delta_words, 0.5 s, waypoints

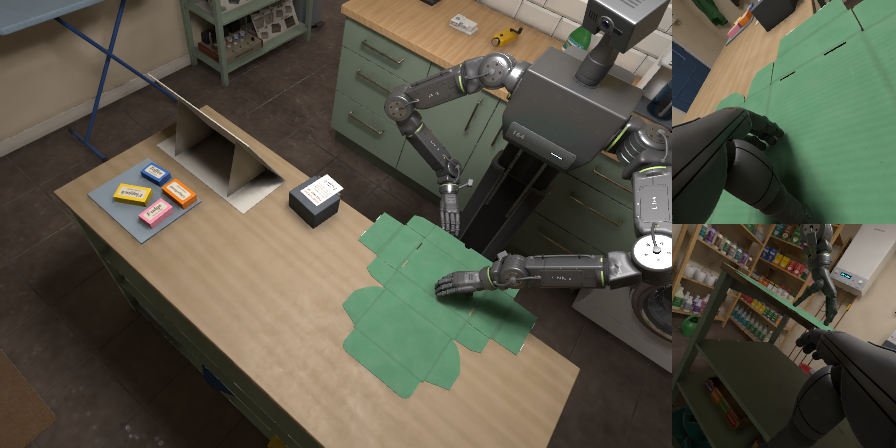R 541 1142 846, 15 87 -47, -17 -45 -88, 81, tips 13 -30 90, 18 109 91, 3 110 92, -11 110 89, -25 102 74. L 473 1064 563, -2 100 0, 98 2 -19, 81, tips 12 10 103, 18 -89 104, 4 -89 105, -11 -90 102, -24 -88 86. Base. Camera 1918, 9 81 58, 99 -12 0

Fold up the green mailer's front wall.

R left 15 up 31 near 47 tipaway 0t500513509i500482513m500481513r500484512l502485513 L right 1 down 12 tipright 3 close 9t500490503i500505502m500503501l500500499 B500500500
